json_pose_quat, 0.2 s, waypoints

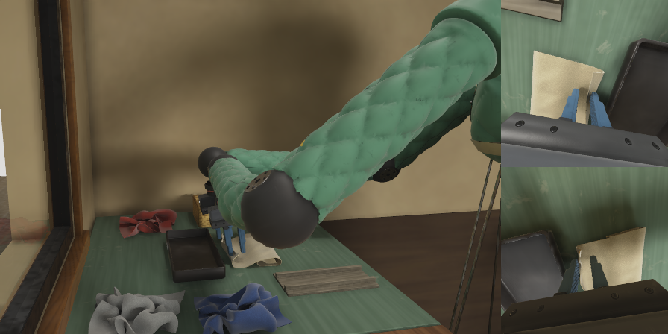R 789 148 33, -9 -11 -99, -66 -74 14, 22. L 683 233 33, -10 -10 -99, 66 74 -14, 22. Base. Camera -20 1178 467, 56 -81 -18, -82 -57 1
{"right": {"position": [0.789, 0.148, 0.033], "rotation": [0.067, 0.932, -0.356, -0.024], "gripper": 0.022}, "left": {"position": [0.683, 0.233, 0.033], "rotation": [0.027, -0.358, -0.931, 0.065], "gripper": 0.022}, "base": [0.000, 0.000, 0.000]}

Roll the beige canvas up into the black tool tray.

{"right": {"position": [0.788, 0.149, 0.042], "rotation": [0.062, 0.931, -0.358, -0.024]}, "left": {"position": [0.685, 0.234, 0.042], "rotation": [0.027, -0.358, -0.931, 0.064], "gripper": 0.026}}
